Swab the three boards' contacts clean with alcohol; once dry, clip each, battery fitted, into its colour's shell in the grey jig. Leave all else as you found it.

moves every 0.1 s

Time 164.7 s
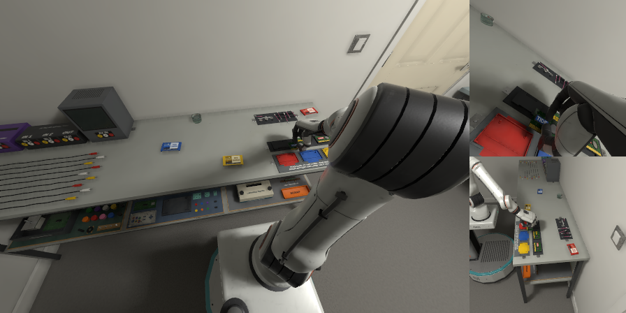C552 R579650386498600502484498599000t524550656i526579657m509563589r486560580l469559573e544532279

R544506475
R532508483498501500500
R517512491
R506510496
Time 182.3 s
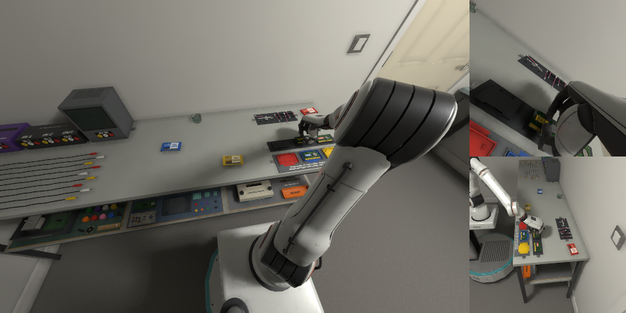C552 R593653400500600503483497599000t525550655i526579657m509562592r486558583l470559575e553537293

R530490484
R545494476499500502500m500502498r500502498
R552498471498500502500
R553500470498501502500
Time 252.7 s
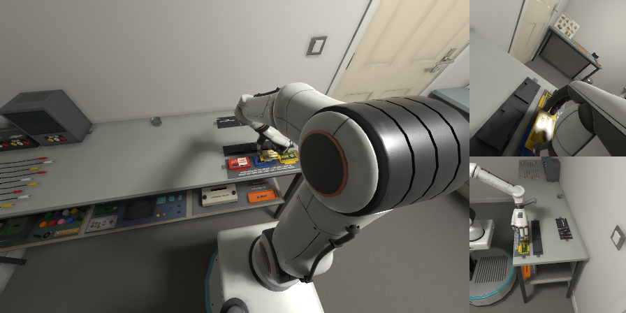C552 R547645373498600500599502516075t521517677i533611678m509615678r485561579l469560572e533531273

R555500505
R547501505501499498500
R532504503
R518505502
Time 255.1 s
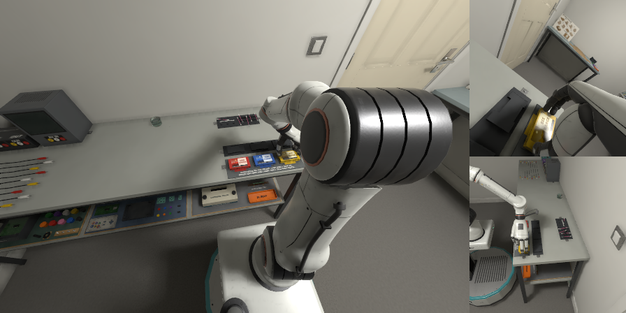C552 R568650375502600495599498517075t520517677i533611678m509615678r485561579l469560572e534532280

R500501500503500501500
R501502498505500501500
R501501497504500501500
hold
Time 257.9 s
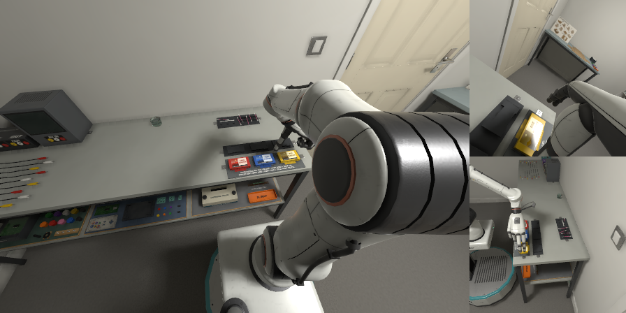C552 R569634373501600500599499517136t521485675i533647677m509649678r486559590l470555584e534531267

R502472492
R501483494r500499502
R500492497
hold
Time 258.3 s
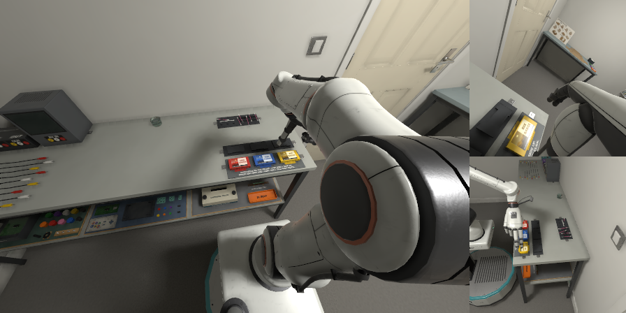C552 R569626370501600500599499517136t521484675i533649677m509649678r486558593l470555585e534531261

Rr500499501
hold
hold
hold
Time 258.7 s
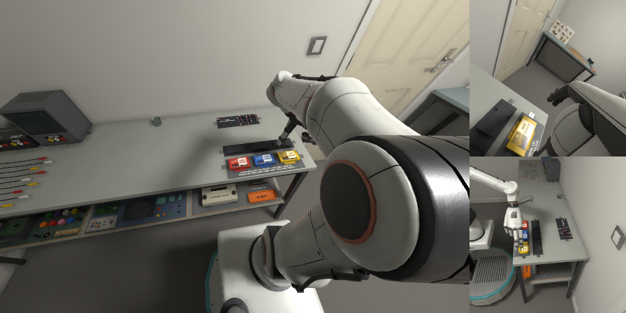C552 R569626370501600500599499517136t521484675i533649677m509649678r486557594l470556585e534531261

hold
hold
hold
hold
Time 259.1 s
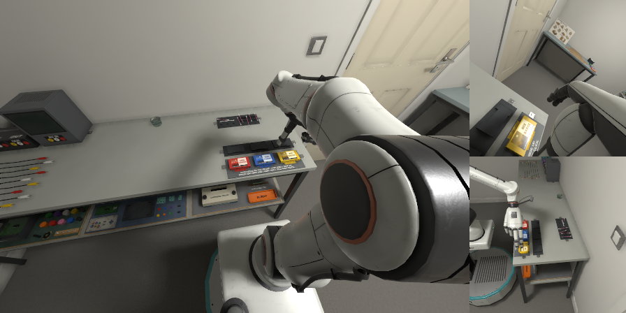C552 R569626370501600500599499517136t521484675i533649677m509649678r486557594l470556585e534531261

hold
hold
hold
hold
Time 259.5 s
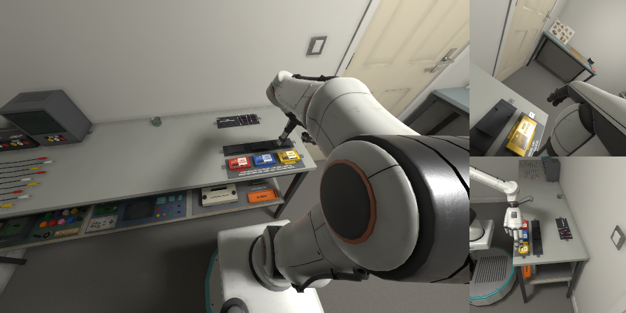C552 R569626370501600500599499517136t521484675i533649677m509649678r486557594l470556585e534531261

hold
hold
hold
hold
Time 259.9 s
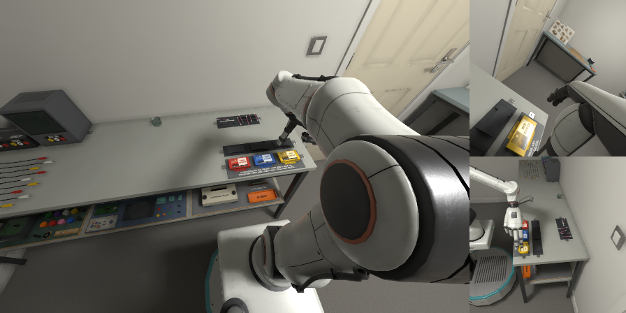C552 R569626370501600500599499517136t521484675i533649677m509649678r486557594l470556585e534531261

done
